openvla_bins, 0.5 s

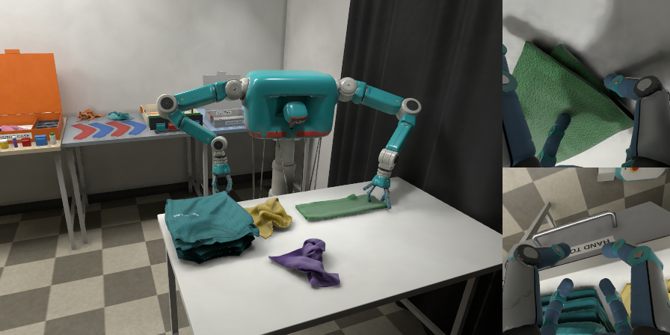R -134 102 1731, 6 98 20, 75 9 -65, 50, tips 0 -32 123, 32 0 123, 0 32 123, -31 0 123. L 592 153 1750, -14 93 34, 93 1 37, 57, tips 0 35 123, 96 0 108, 0 -36 123, -91 0 113. Base. Camera 1615, 3 -92 -39

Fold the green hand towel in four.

128 128 128 128 128 128 102 128 128 128 128 128 128 128 128 128 128 128 128 128 128 128 128 128 128 42 128 116 125 122 128 133 128 143 124 133 128 133 128 128 128
